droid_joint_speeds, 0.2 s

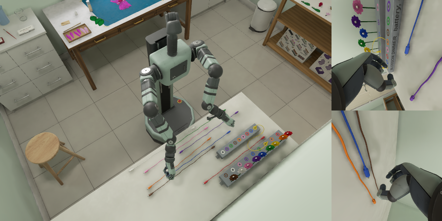R joints 108 30 21 76 35 25 -52, 614 -455 51, 0 -64 -76, 100 -1 1, 12, tips 15 22 90, 14 57 91, 5 37 63, -9 33 55. L joints 111 -15 32 81 68 8 -11, 571 140 83, -1 65 -76, -100 0 1, 12, tips 14 -22 90, 14 -57 91, 5 -36 62, -8 -34 56. Torso joints 682. Base. Camera 956 -651 1570, -43 27 -86, 57 82 -3

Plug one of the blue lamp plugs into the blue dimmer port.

[-0.02, 0.00, 0.00, 0.00, -0.01, 0.01, 0.01, 0.85, 0.000, 0.000, 0.000, 0.000, 0.000, 0.000, 0.000, 0.000, 0.000, 0.000, 0.000, 0.000, -0.57, 0.01, -0.05, -0.91, -0.07, 0.12, -0.53, 0.85, 0.000, 0.000, 0.000, 0.000, 0.000, 0.000, 0.000, 0.000, 0.000, 0.000, 0.000, 0.000, 0.000, 0.000, 0.000, 0.00]
